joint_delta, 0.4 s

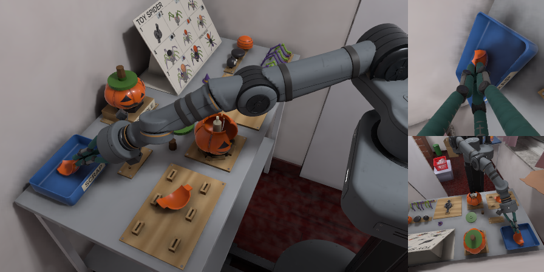R joints 53 -85 96 23 -68 18 -81, 816 201 63, 79 21 -57, -7 -90 -42, 5. Torso joints 803. Base. Camera 257 576 757, 29 -63 -72, -91 -42 0

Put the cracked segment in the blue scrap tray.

R493504500501500508500518 B500500500
